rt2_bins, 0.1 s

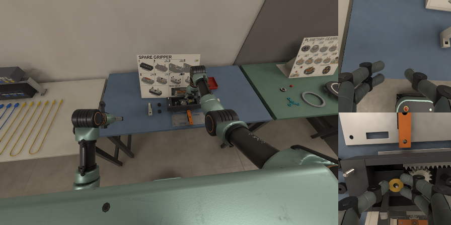R 637 -208 869, 0 0 -100, -1 100 0, 16, tips 0 -17 145, 12 17 146, -12 16 147. L 482 260 947, 48 0 -88, 0 -100 0, 31, tips 0 24 145, 12 -24 146, -12 -24 146. Base. Camera 124 -6 1530, 54 -5 -84, -10 -100 0

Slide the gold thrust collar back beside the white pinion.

0 128 128 128 128 128 128 255 128 129 128 128 128 128 128 127 128 128 128 128 128 128 128 191 128 128 128 128 128 128 128 128 128 128 128 128
